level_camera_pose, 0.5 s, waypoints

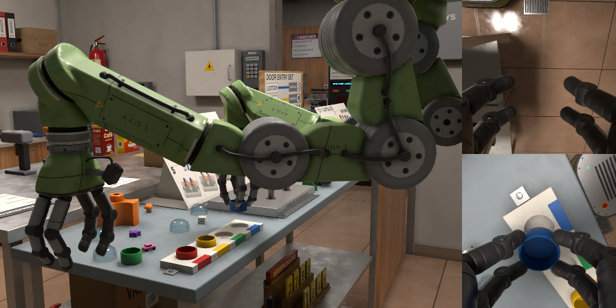R 13 298 1181, -1 100 0, 52 0 -85, 26, tips 19 -21 146, 18 21 146, -18 21 146, -18 -21 146. L -232 244 678, -1 100 0, -49 0 -87, 49, tips 18 32 146, 18 -32 146, -18 -32 146, -18 32 146. Base. Camera 1241, 0 15 99, 100 2 0
R503574545499600500552500415026t500500500i500500500m500500500r500500500 L442561419499600500451500413049t500500500i500500500m500500500r500500500 B500500500

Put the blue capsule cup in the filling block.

R504576546500600500552500415011t500508497i500487496m500487496r500513495 L442561420i500499500m500499500
